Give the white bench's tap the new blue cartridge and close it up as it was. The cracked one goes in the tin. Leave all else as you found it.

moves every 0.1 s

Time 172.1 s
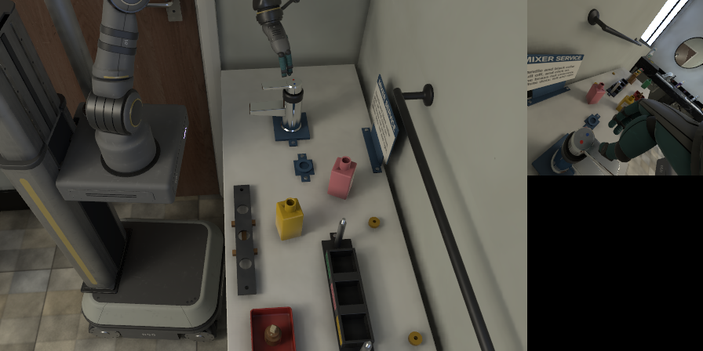C553 R513695482513599503517501402023t513522604i518557606m504556605e430636473

R518522505498507511500t500503500i500496499m500497500
R513519502499505508500t500504499i500495499
R510517500499504506500t501517495i499488496m500494498
R506511499500503504500t500501500i500499500m500499500
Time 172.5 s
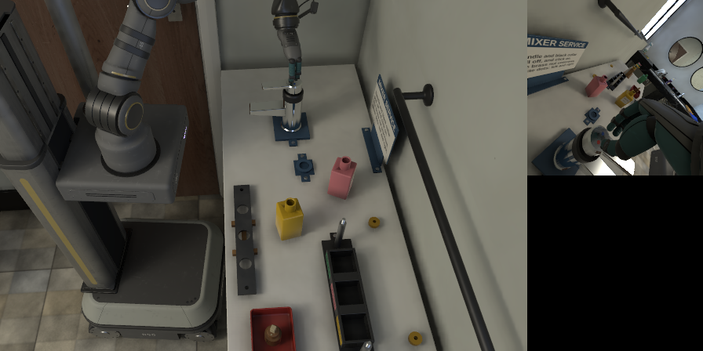C553 R518702483502600500510500401010t513528603i518549604m504553605e440644480

R503506499500502502500i500504501
Rm500502501
hold
R500500499
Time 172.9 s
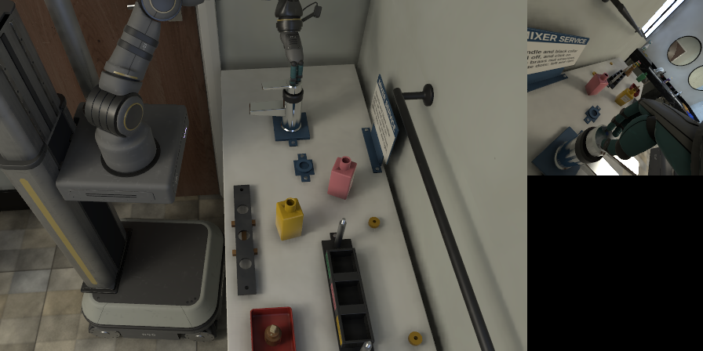C553 R519703484500600500509500400014t513526604i518553605m504553605e442646480

hold
hold
R500504499
R500508499
